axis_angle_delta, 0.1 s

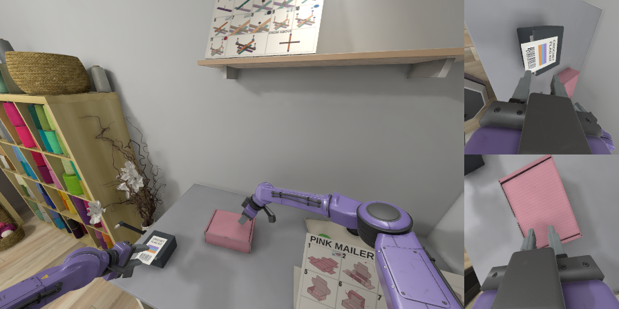R 635 -231 951, 30 32 -90, 71 -70 -1, 28. L 597 200 938, 52 -42 -74, 49 -56 67, 42. Base. Camera 138 -26 1538, 87 -26 -43, -29 -96 0

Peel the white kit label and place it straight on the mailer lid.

right position: 2.1 -1.4 -0.5; rotation: -0.15 -0.11 0.98 9.4; gripper: 2.9
left position: -0.9 1.9 -0.6; rotation: -0.41 0.07 0.91 9.6; gripper: 4.4
base: 0.0 0.0 0.0
